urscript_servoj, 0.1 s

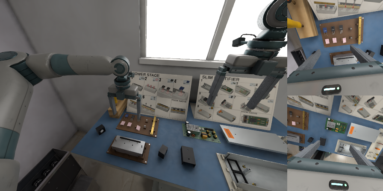R joints 133 49 -101 112 -56 100 -117, 474 -262 272, 0 0 -100, 0 -100 0, 128. L joints 114 38 -99 116 109 -88 71, 515 162 124, 0 1 -100, -9 -100 -1, 128. Torso joints 585. Base. Camera 144 13 483, 84 13 -53, 15 -99 0
servoj([2.3252, 0.8553, -1.7610, 1.9501, -0.9743, 1.7481, -2.0399]) # right
rq_move(0) # right
servoj([1.9816, 0.6707, -1.7205, 2.0300, 1.8964, -1.5332, 1.2390]) # left
rq_move(0) # left
set_torso([0.585])
set_base([0.000, 0.000, 0.0000])

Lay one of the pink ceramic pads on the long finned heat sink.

servoj([2.3248, 0.8556, -1.7611, 1.9522, -0.9746, 1.7467, -2.0385]) # right
servoj([1.9609, 0.6045, -1.7144, 2.0455, 1.8912, -1.5035, 1.3001]) # left
set_base([0.000, 0.000, -0.0001])
